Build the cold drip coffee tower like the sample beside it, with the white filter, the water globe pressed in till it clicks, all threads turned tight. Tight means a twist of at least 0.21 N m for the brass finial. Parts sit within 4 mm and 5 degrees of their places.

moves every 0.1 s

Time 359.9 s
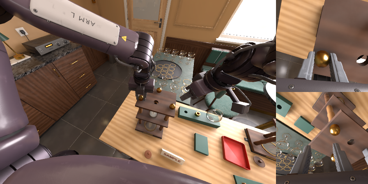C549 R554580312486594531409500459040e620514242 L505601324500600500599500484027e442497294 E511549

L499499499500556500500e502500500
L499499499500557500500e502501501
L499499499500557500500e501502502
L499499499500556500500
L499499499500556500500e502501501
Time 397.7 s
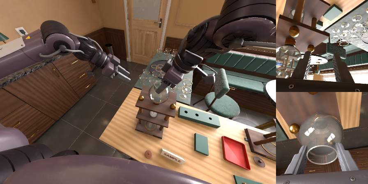C549 R526574320470594518449500414052e607510261 L490579342570571511484500599040e385541283 E511549

hold
hold
hold
hold
hold
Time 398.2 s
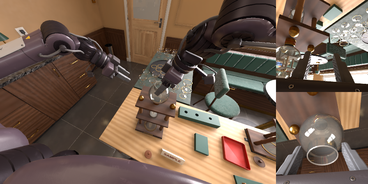C549 R526575320471594517449500414072e607509262 L490579342570571511484500599040e385541283 E511549

R502496498
R504491497e499495495
R506485495
R509480493
R514483492501501500500
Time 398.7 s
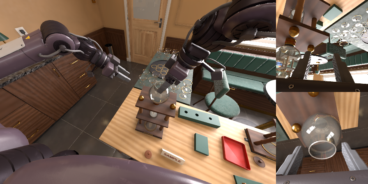C549 R528569319471594517449500414072e608507258 L490579342570571511484500599040e385541283 E511549

R521492490501503501500
R529503487501505502460
R537513486502506503500e529521473
R542521484502507503500e531528468
R543526483502508503500e529534466
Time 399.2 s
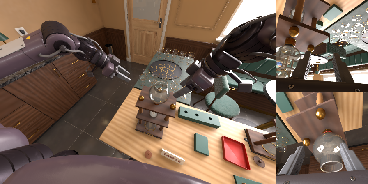C549 R545572313468592523441500419058e622517244 L490579342570571511484500599040e385541283 E511549

R543527483502508502500
R543527483503508502500
R543527483502509502500
R544526482502509502500
R544526483501508501500
